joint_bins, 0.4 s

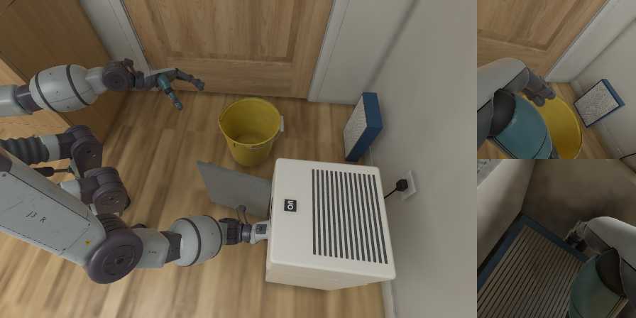R joints 37 19 -15 42 -109 -69 154, 579 -574 259, 61 -65 -46, 32 -33 89, 119, tips 22 -34 140, 30 150 140, 6 151 140. L joints 14 13 -16 116 19 -28 66, 556 26 492, 33 -83 -44, -88 -44 17, 119, tips 21 13 152, 30 -130 154, 6 -130 154. Torso joints 263. Camera 317 -631 1172, 27 42 -87, 79 -61 -4

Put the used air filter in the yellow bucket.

112 132 153 174 156 180 86 255 128 136 132 128 123 132 128 122 134 128 128 128 128 128 128 128 255 128 128 128 128 128 128 128 128 128 127
